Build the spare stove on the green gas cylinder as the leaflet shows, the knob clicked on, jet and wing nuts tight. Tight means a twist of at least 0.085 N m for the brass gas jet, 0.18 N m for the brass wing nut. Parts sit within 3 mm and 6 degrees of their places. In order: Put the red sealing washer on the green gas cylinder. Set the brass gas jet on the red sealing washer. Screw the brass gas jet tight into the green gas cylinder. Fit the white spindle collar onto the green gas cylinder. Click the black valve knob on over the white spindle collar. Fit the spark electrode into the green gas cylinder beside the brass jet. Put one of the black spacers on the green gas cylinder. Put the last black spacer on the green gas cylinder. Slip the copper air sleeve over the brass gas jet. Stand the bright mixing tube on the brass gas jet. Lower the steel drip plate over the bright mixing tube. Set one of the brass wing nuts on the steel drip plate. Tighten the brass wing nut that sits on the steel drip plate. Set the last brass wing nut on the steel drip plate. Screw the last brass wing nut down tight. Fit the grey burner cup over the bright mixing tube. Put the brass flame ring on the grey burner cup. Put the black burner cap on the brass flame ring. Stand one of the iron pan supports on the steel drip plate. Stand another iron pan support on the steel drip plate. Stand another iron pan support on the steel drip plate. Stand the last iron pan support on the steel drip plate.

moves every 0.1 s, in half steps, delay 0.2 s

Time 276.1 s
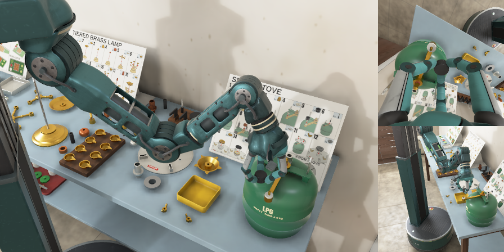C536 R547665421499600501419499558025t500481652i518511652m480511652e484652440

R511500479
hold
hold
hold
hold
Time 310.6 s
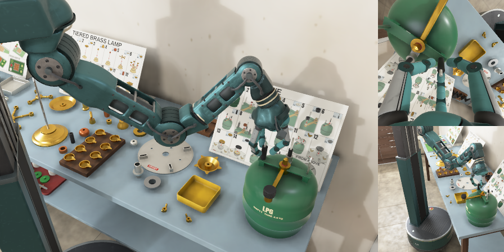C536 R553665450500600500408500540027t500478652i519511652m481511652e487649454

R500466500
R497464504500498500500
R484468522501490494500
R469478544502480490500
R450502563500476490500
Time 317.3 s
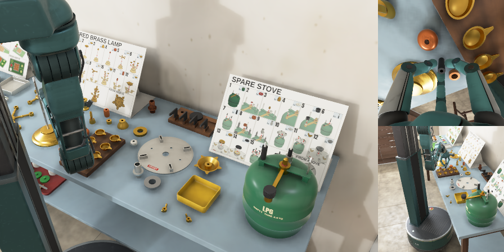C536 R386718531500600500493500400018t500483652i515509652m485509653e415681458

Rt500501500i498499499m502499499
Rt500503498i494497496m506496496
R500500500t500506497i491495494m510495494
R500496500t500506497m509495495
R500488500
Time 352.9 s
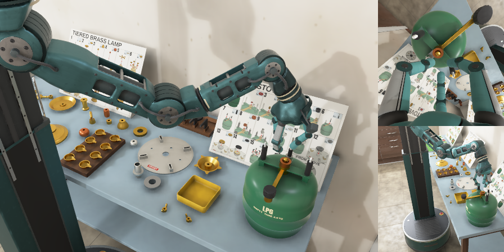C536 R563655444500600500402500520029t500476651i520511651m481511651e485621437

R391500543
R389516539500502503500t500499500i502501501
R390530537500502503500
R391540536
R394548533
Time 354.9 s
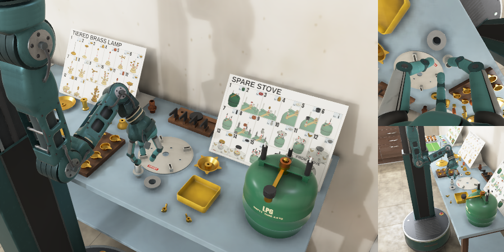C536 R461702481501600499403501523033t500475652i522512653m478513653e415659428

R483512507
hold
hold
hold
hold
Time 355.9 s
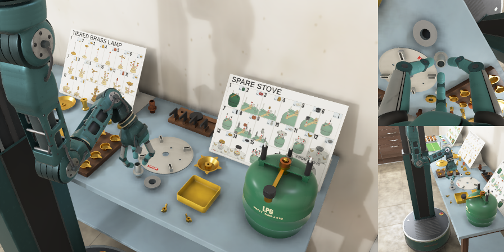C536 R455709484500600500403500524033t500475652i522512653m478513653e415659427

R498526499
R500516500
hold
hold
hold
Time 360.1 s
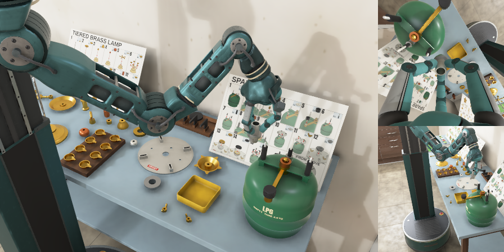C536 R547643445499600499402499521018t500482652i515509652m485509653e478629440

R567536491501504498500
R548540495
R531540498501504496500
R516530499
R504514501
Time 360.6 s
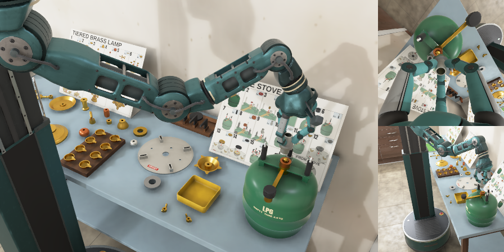C536 R566650442498600500403498523018t500482652i515509652m485509653e488616437

hold
hold
hold
hold
R499506502
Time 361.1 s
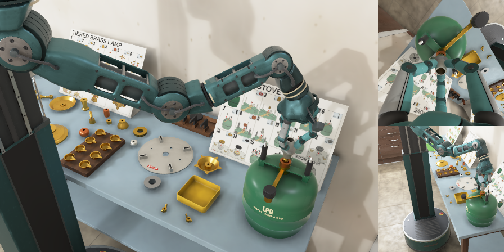C536 R567653442500600500403500524018t500482652i515509652m485509653e488616437

R498512503504500501500
R497516500
R498516499
R500516500
R500512500
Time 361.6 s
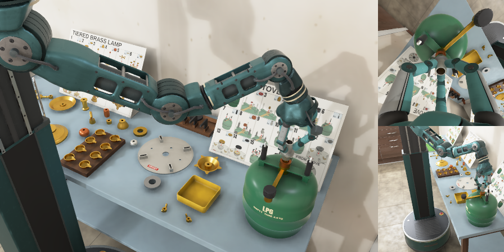C536 R567656442499600502403499524018t500482652i515509652m485509653e487617436

R500506500
hold
hold
hold
Ri491495496m510493495
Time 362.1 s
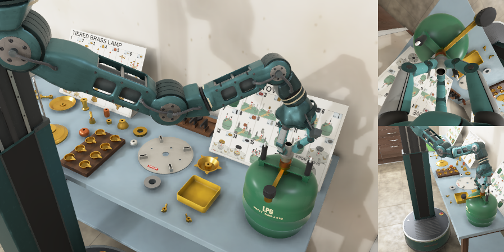C536 R567658442500600502403499524018t500482652i515509652m485509653e487618436

R502504501
R500504503
R499504502
R497504500
R497504498
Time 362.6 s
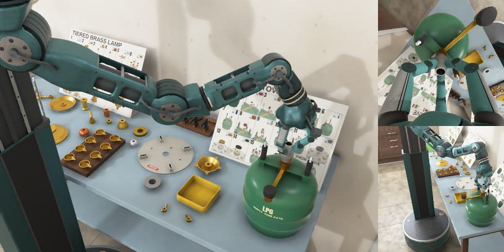C536 R567658442500600502403499524018t500482652i515509652m485509653e487618437

R496504495
R499504494
R501504496
R502504497
R504504498
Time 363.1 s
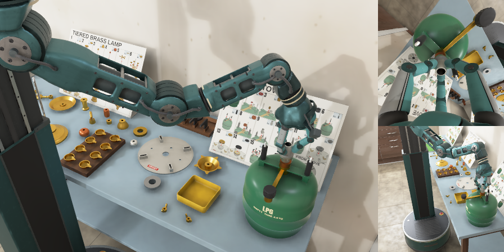C536 R567658442500600502403499524018t500482652i515509652m485509653e487618436

R504504501
R503502502
R501500506
R497500505
hold
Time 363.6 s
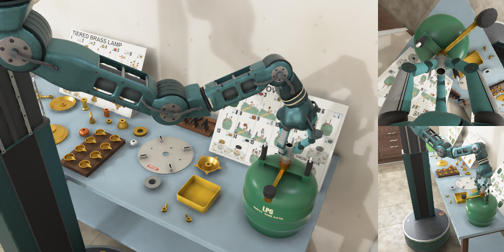C536 R567658442499600502403499524018t500482652i515509652m485509653e487617436

R497500500
R500500497
R500502497
hold
hold
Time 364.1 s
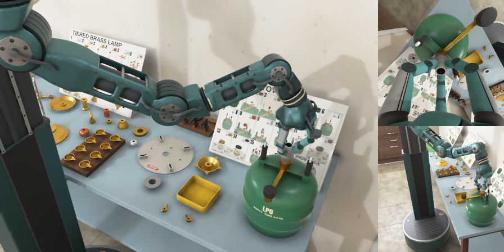C536 R567658442500600502403499524018t500482652i515509652m485509653e487618436

Rt500504498i495497498m505497497
Rt500501500i499500500m501500500
Rt500499500i501501500m499500500
Rt500498500i502501500m499501500
Rt500498500i502501500m498501500
Rt500497500i502501500m498501500
Rt500492500i507504500m492504500
Rt500487500i512507500m488507500
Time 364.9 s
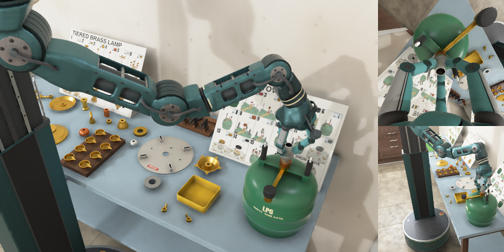C536 R567658442499600502403499524023t500479652i517510653m483510653e487618436

Rt500483500i515509500m485509499
Rt500482500i516510500m484509500
Rt500482500i517510500m484509500
Rt500482500i517510500m484509500
Rt500486500i514508500m486508500
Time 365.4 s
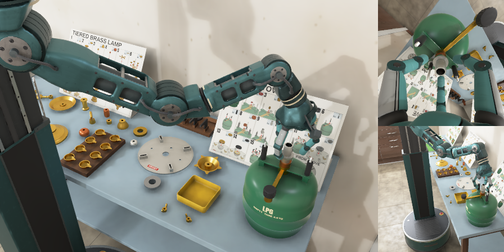C536 R567658442500600502403499524064t500458653i534520653m466520653e487618436

hold
hold
hold
R500494500
R500484500
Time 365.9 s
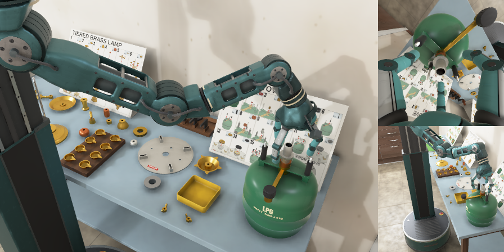C536 R567658442500600502403499524099t500442653i550529653m450529653e487618436

R500476500
R500472500
R494474505
R480480515
R464486526499500502500
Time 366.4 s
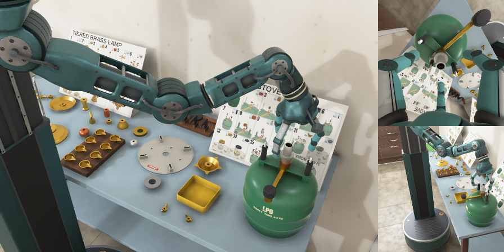C536 R567653442500600502403499524099t500442653i550529653m450529653e488617437

R453492535
R443500546
R435508554
R426516560
R418526567499500502500
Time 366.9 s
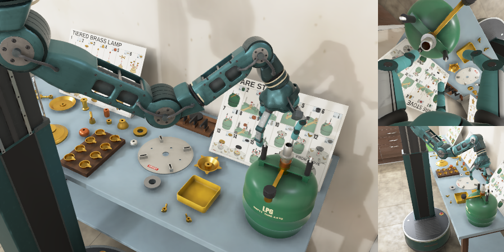C536 R555651451500600502403499524099t500442653i550529653m450529653e483623441

R415536572
R415546572
R419556570
R421562567500500500500
R424566566
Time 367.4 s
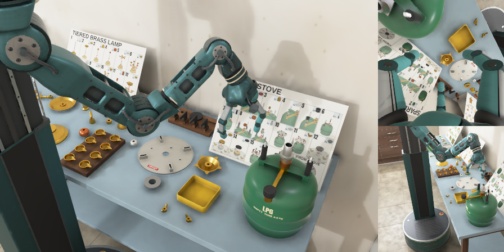C536 R532660470500600501403500524099t500442653i550529653m450529653e467637450

R427568566499500502500
R428572567
R429574565
R428574564500500500500
R429572562
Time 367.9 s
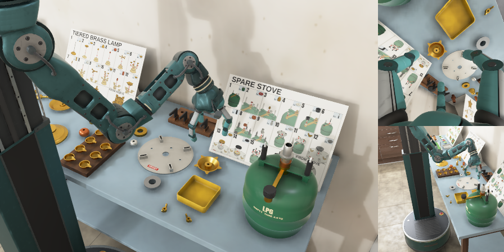C536 R512679488500600500403500524099t500442653i550529653m450529653e450647454

R428572564500502500500
R428570564
R429566562
R433560560
R439552555
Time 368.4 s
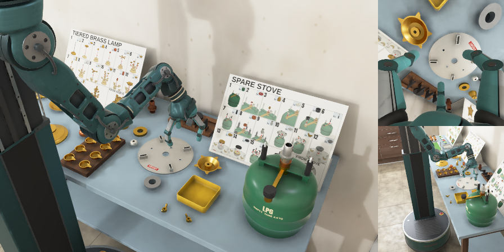C536 R492699506500600500403500525100t500442653i550529653m450529653e438650457

R448542546500500500500
R457534536
R468526529
R477518518
R490508507
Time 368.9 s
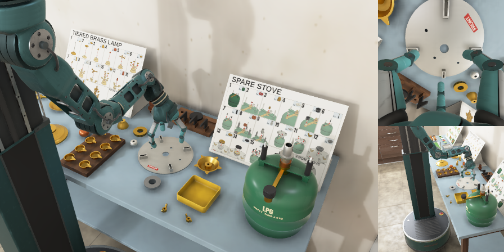C536 R478711519500600499403501525100t500442653i550529653m450529653e432648464

hold
hold
Rm509495500
Rm516491501
Rm512493502
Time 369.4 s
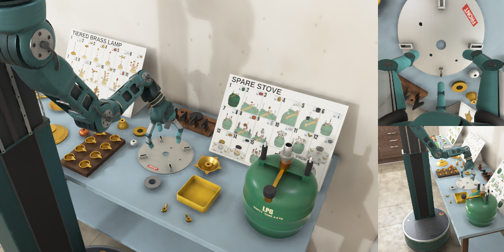C536 R476713521500600499403500525099t500442653i550529653m450529653e432648465

Rm511494502
Rm511493501
Rm513493500
Rt500501500m513492499
Rm513492498
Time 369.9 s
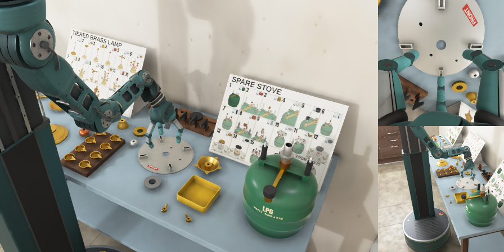C536 R476713521500600500403500525085t500442653i550529653m468518655e432648465

Rm512493498
hold
hold
hold
R500512500
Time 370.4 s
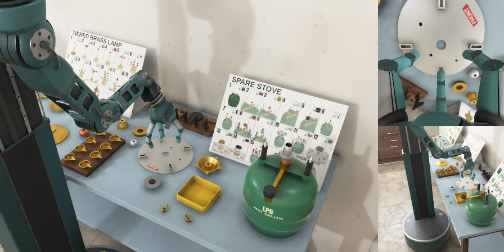C536 R476713521500600499403500525072t500442653i550529653m485509653e432648465

R498524499502502501500
R498532499
R500534500
R500528500
R500522500
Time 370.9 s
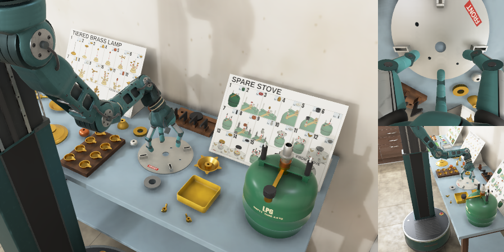C536 R475719520499600500403499526071t500443653i550529653m486508653e432647466

R500514500
hold
hold
Rt500490500i511506500
Rt500489501
Rt500489501i510506500
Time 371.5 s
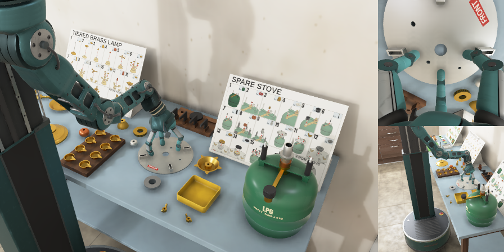C536 R475723521500600500403499526071t500442653i551529653m486508653e433647467

Rt500491500i508505500
Rt500491499i509505499
Rt500488499i511506498
Rt500486497i515509495
Rt500482495i519511493
Rt500476492
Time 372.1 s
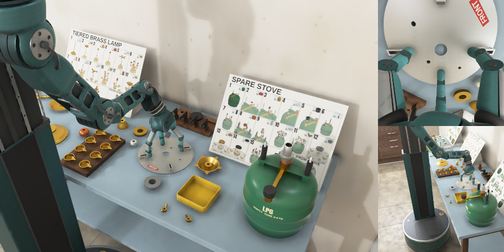C536 R475722521499600500403499526086t500431654i559534654m486508653e433647467

Rt500472489
Rt500472489
hold
R502500501
R502494501
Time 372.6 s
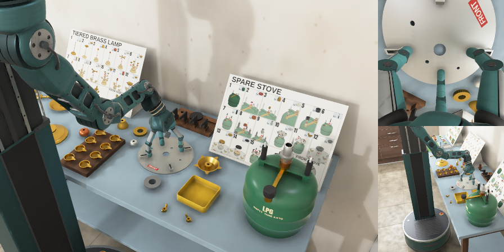C536 R475723520499600500403499526086t500427654i557533654m486508653e433646467

R502488501
R502484501
R500484500500500497500
R497476500
R498470499
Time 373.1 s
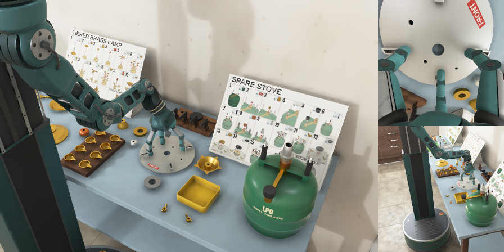C536 R476721520499600500404499526086t500425652i554531655m486508653e432647466

R501464498
R504456498
R511444495
R517436490
R525430481497502500500
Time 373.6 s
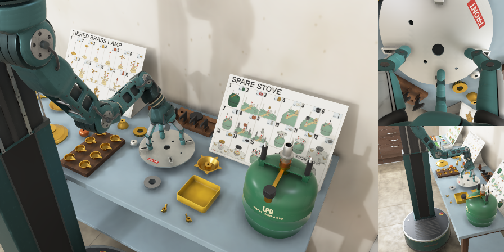C536 R476713520500600500403500526086t500425652i554531655m486508653e432648465

R536426474
R548420467
R555420460
R560422457
R564422455
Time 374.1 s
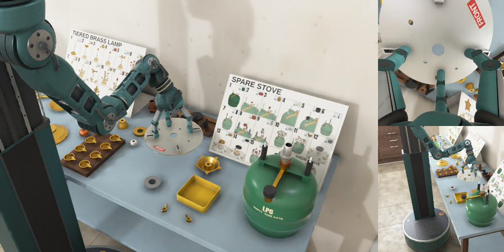C536 R484694515500600500404500527086t500425652i554531655m486508653e435648463

R565424453499500502500
R566428451
R567430450498498499500
R567430447500498497500
R568434445501498496500
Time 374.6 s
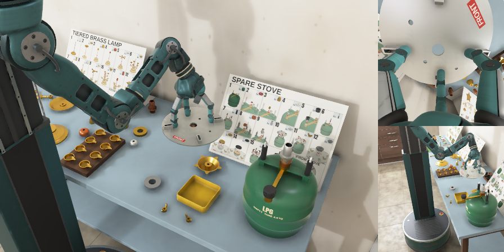C536 R502673502498600500404499527086t500424652i554531655m486508653e446644462

R569436444501498496500
R570440442501498496500
R572444440502498494500
R572452436500498493500
R573456434
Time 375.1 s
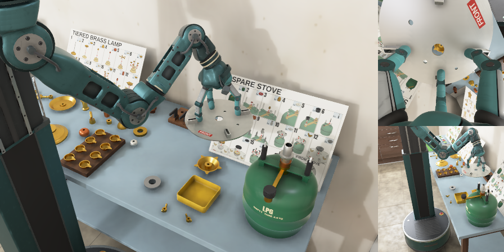C536 R521656487501600501403501525086t500424652i554531655m486508653e460638460

R575462433498500496500
R576470434
R572480436498498499500
R567488440497498500500
R561496445496500502500
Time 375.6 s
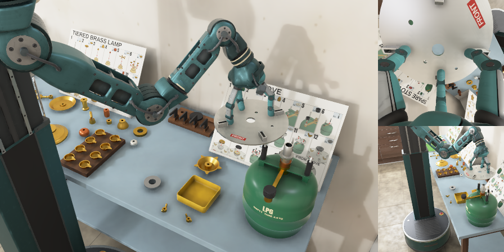C536 R542646469504600501403504524086t500424652i554531655m486508653e474629452

R555502450496500502500
R546506459496500502500
R537508465498500503500
R531510473498500506500
R525510478497500505500
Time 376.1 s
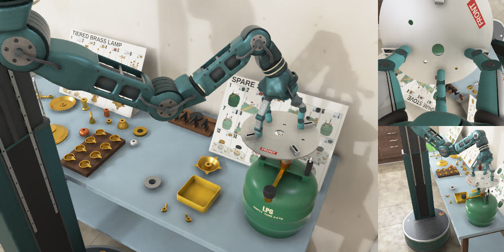C536 R558646454500600499403501522086t500424652i554531655m486508653e484620445

R513504489
hold
hold
hold
hold
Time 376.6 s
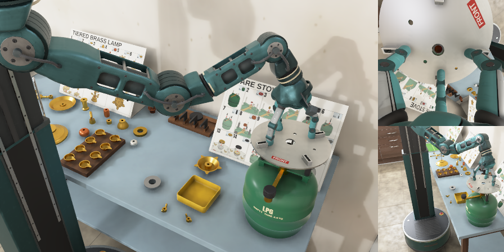C536 R563649450497600498402497522086t500424652i554531655m486508653e488615442

hold
R498502499501500498500
R498508499503500500500
R498510499503500500500
R498510499
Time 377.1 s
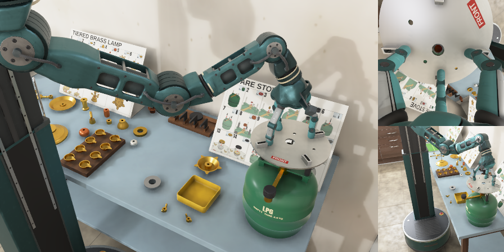C536 R563649450497600498402498522086t500424652i554531655m486508653e487615442

R498510499
R500508500
hold
hold
hold
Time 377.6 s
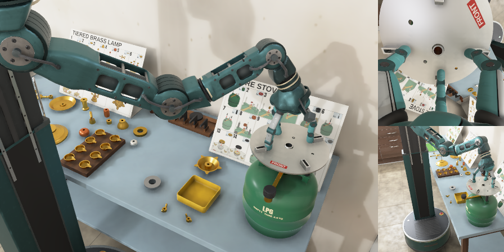C536 R563653450497600500402497522086t500424652i554531655m486508653e487617441

hold
hold
R498496499
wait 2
R498504499
R498512499
R498514499
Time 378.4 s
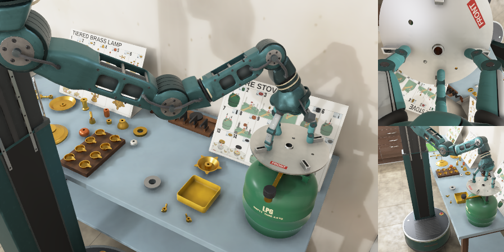C536 R563653450497600500402497522086t500424652i554531655m486508653e487617441

R498508499
R498504499
hold
hold
hold
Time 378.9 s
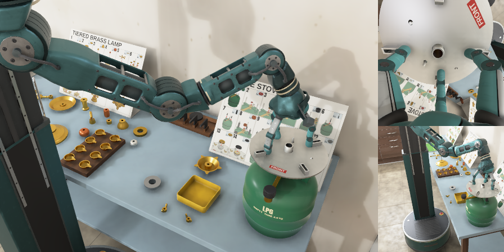C536 R563656449497600500402497522086t500424652i554531655m486508653e486618441

R497504500
R497510500
R498512499
R500508500
hold
hold
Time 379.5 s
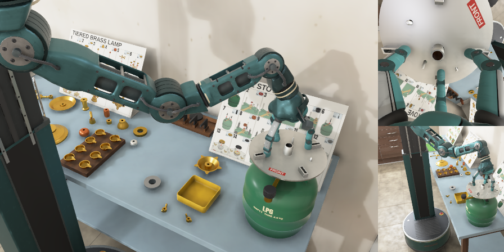C536 R563659449497600500402497522086t500424652i554531655m486508653e485619441

hold
Rt500519501i495497498
Rt500521502
Rt500520502
R498502499
Rt500504500
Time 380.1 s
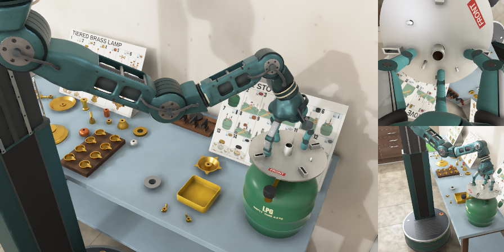C536 R563659450497600499402498522073t500440654i551529653m486508653e485619441

Rt500504499
hold
hold
Rt500501500
hold
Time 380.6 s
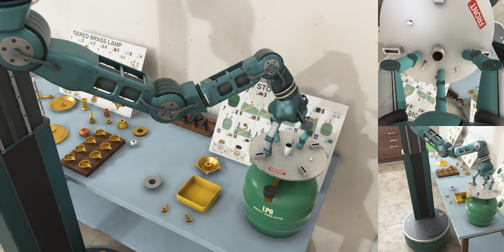C536 R563659449498600499402498522067t500447653i549528653m486508653e485619441

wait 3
R500502500
R500504500
Ri499499500
Ri498499499
Ri497498499
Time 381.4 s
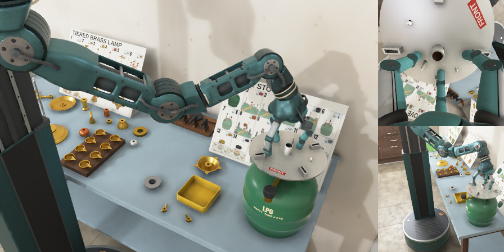C536 R563659449498600499402498522067t500447653i549528653m486508653e485620441

R500500500t500502499i498499500m497502500
R500490500t500508499i494497500
R500476500t500511500i490494501
R500466500t500512500i489494500
R496464499t500512500i490494500
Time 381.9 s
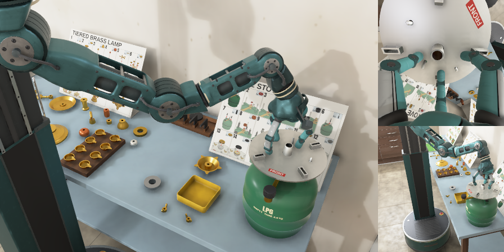C536 R563658450497600499402498522062t500452653i545526652m484509653e485619441

R470472504501504496500t500513500i489494500
R441482507502508494500t500513500i490494500
R413494509502510494500t500513500i490494500
R397502508502510494500i489494500
R385516507501512496500t500506500i489494500
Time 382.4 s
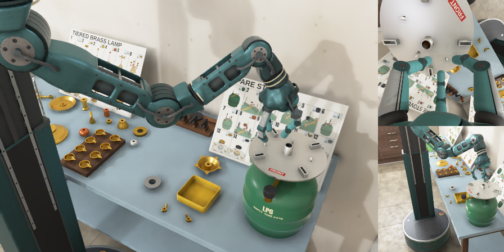C536 R555650450501600500403501526037t500472653i529517653m483510653e482624442

R380530503501514498500t500506497i493496497m507496496
R384546501502514501500t500518492i481489490m521488488
R392562497500514503500t500501500i499500500m501500500
R401578494500516503500t500504499i492495498m505497498
R411588491500514503500t500492504i507504505m488507506
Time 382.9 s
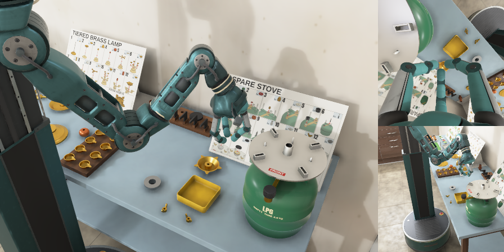C536 R524658452506600501407505537004t500488648i511507648m494503647e461644442

R418594491499512504500t500495502
R425598491499512504500
R431602493499510504500
R435604495500508503500
R437600495500508503500
